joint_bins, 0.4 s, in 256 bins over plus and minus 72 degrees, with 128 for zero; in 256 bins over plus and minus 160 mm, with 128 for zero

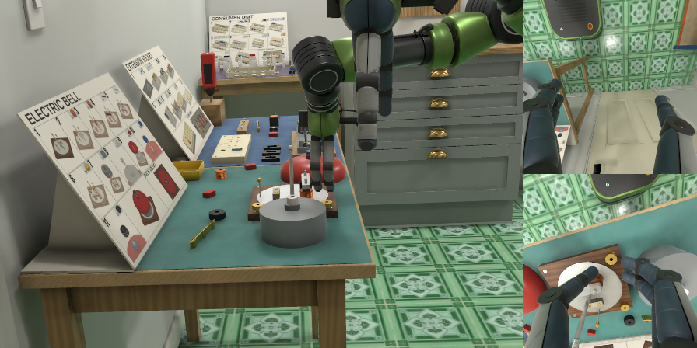R joints -14 0 86 -37 -102 -68, 435 -198 891, 0 0 -100, 18 98 0, 32, tips 0 -25 145, 12 24 146, -12 24 146. L joints 0 -4 129 -43 -110 -120, 411 290 1115, 0 0 -100, 17 98 0, 126, tips 0 75 145, 12 -74 147, -12 -74 147. Torso joints 809. Base. Camera 489 917 1255, 6 -95 -30, -100 -4 -6

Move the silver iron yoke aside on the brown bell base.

139 127 133 124 144 102 173 128 110 128 128 147 128 128 146 128 128 128 128 128 128 128 255 128 128 128 128 128 128 128 128 128 128 128 128 128
